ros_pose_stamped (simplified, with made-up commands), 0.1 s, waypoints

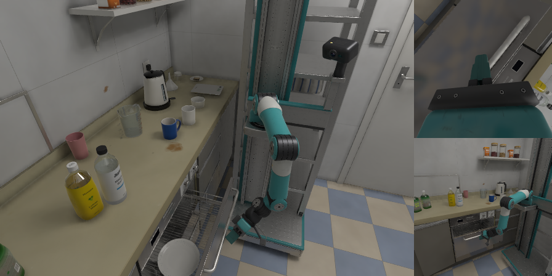R 734 -129 653, 60 -54 -59, 70 0 71, 0. Camera 1341 -27 1590, -78 -26 -57, -32 95 0
pose: {position: {x: 0.7339, y: -0.1291, z: 0.6527}, orientation: {x: 0.701, y: 0.551, z: 0.079, w: 0.445}}
gripper: {position: 0.0000}

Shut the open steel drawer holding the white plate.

pose: {position: {x: 0.7309, y: -0.1825, z: 0.6527}, orientation: {x: 0.691, y: 0.565, z: 0.085, w: 0.443}}
